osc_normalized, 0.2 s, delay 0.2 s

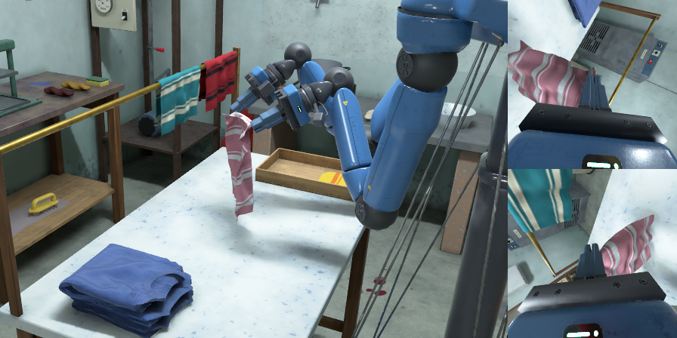R 584 -14 300, 58 49 -64, -51 -39 -76, 2. L 456 143 320, 72 51 -47, 32 35 88, 1. Base. Camera -29 1349 759, 35 -85 -39, -92 -39 5

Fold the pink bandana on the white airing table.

[-0.007, 0.012, 0.012, 0.000, 0.000, 0.000, 1.00, 0.018, -0.025, -0.012, 0.000, 0.000, 0.000, 0.99, 0.000, 0.000, 0.000]
